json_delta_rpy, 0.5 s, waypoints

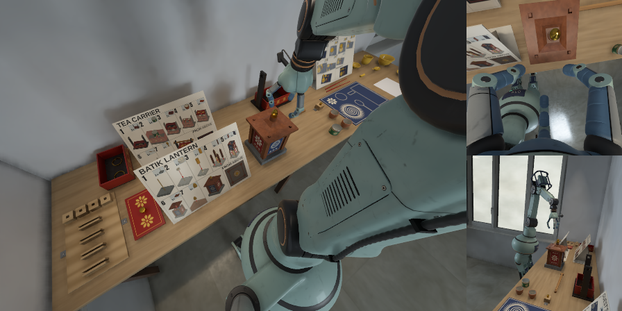R 310 -213 1182, 12 -9 -99, -62 -78 -1, 70, tips 0 -43 146, 37 21 147, -37 22 147. Base. Head -32 57. Camera 29 173 1550, 46 -29 -84, -53 -85 0

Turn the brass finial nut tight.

{"arm": {"position": {"x": -1.7, "y": 1.1, "z": -6.0}, "rotation": {"roll": 0.1, "pitch": 0.2, "yaw": 0.0}, "thumb": {"thumb_x": 0.0, "thumb_y": -0.1, "thumb_z": 0.0}, "index": {"index_x": 0.2, "index_y": 0.1, "index_z": 0.0}, "middle": {"middle_x": -0.1, "middle_y": 0.2, "middle_z": 0.0}}, "base": {"forward": 0.1, "left": 0.3, "turn_left": 0.0}, "head": {"pan": 0.1, "tilt": -0.1}}
